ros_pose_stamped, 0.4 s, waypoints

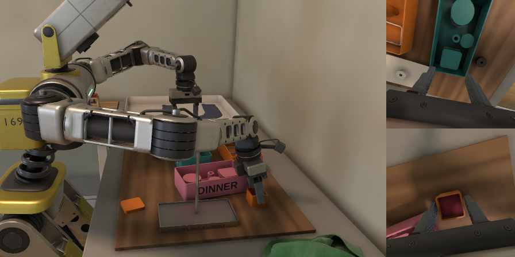R 571 -161 822, 25 0 -97, 0 -100 0, 56. L 410 200 924, 0 -1 -100, -100 -10 0, 63. Base. Camera 260 -951 1310, 15 93 -34, 99 -15 2
right_pose: {position: {x: 0.5708, y: -0.1607, z: 0.8221}, orientation: {x: 0.992, y: 0.000, z: 0.128, w: 0.001}}
right_gripper: {position: 0.0561}
left_pose: {position: {x: 0.4102, y: 0.2002, z: 0.9238}, orientation: {x: 0.741, y: -0.672, z: 0.001, w: 0.002}}
left_gripper: {position: 0.0635}
base: {forward: 0.0000, left: 0.0000, turn_left: 0.000}

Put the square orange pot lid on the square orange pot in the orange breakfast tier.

right_pose: {position: {x: 0.5709, y: -0.1746, z: 0.8780}, orientation: {x: 0.992, y: 0.000, z: 0.128, w: 0.001}}
left_pose: {position: {x: 0.3899, y: 0.1601, z: 0.9421}, orientation: {x: 0.685, y: -0.727, z: 0.026, w: 0.030}}
base: {forward: 0.0001, left: 0.0000, turn_left: 0.000}
